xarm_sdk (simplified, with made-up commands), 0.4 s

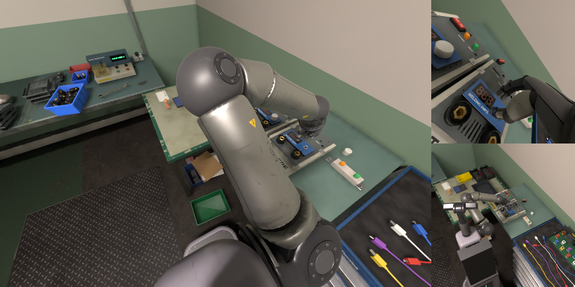R 276 -466 87, 0 0 -100, 4 -100 0, 25, tips 12 21 104, 20 58 106, 5 58 105, -9 34 55. Base. Head -26 54. Camera 116 -34 503, 53 -26 -81, -44 -90 0
arm.set_servo_cartesian([276.4, -466.0, 87.2, -179.8, 0.3, 2.5])
arm.set_gripper_position(260)
arm.move_thumb(12.2, 20.7, 104.3)
arm.move_index(19.7, 57.9, 105.5)
arm.move_middle(5.3, 58.1, 105.3)
arm.move_ring(-8.6, 34.0, 55.3)
base.move(0.0, 0.0, 0.0)
head.move(-25.9, 54.1)

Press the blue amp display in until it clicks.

arm.set_servo_cartesian([276.3, -465.8, 76.6, -179.8, 0.2, 2.5])
arm.set_gripper_position(265)
arm.move_thumb(12.3, 20.5, 104.3)
arm.move_index(19.7, 58.2, 105.8)
arm.move_middle(5.3, 58.3, 105.4)
arm.move_ring(-8.6, 33.8, 55.6)
base.move(0.0, 0.1, 0.0)
